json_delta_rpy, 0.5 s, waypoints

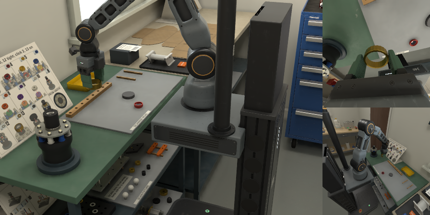R 438 126 1005, -1 1 -100, -13 -99 -1, 58. Base. Camera -353 1289 1626, 36 -80 -47, -92 -40 -3

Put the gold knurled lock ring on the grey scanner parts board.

{"arm": {"position": {"x": 3.8, "y": -106.2, "z": -87.8}, "rotation": {"roll": -0.5, "pitch": -0.1, "yaw": -19.1}, "grip": 0.47}, "base": {"forward": 0.1, "left": 0.0, "turn_left": 0.0}}
